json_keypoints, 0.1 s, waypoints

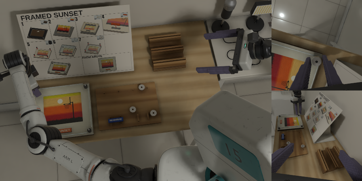R 531 -1 1066, 19 82 -54, 98 -22 0, 128. L 453 643 845, 0 0 -100, 81 58 1, 32. Base. Camera -64 210 2131, 38 2 -92, 5 -100 0
{"right": {"points": [508.5, -99.2, 1131.2, 458.9, 15.2, 1065.8, 602.8, -17.4, 1066.1]}, "left": {"points": [452.1, 642.7, 965.1, 473.8, 658.1, 845.2, 431.6, 627.8, 845.0]}, "base": [0.0, 0.0, 0.000]}

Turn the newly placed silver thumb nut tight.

{"right": {"points": [509.6, -99.7, 1130.2, 459.5, 15.0, 1065.5, 603.4, -17.6, 1064.6]}, "left": {"points": [452.2, 642.7, 964.8, 460.2, 667.9, 845.0, 445.1, 618.2, 844.7]}, "base": [-0.2, 0.1, 0.000]}
